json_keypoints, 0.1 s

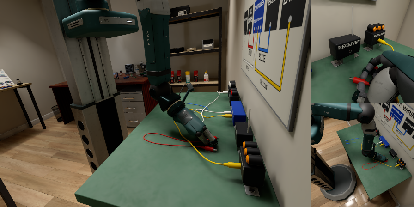R 580 -69 -5, 43 38 -82, 66 -75 0, 0, tips 19 38 105, 21 59 107, 7 44 68. Base. Camera 716 -506 298, -58 75 -33, 81 57 -12
{"arm": {"points": [528.8, -114.4, 93.5, 573.8, -61.7, -4.9, 587.0, -76.7, -4.9], "thumb": [18.7, 37.6, 104.6], "index": [20.6, 59.3, 106.9], "middle": [6.8, 44.1, 67.9]}, "base": [0.0, 0.0, 0.000]}

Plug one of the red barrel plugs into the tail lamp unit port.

{"arm": {"points": [529.3, -114.5, 92.1, 573.9, -61.7, -6.5, 587.1, -76.7, -6.5], "thumb": [19.9, 53.7, 94.9], "index": [21.3, 42.3, 96.6], "middle": [6.8, 44.1, 65.8]}, "base": [0.0, 0.0, -0.001]}
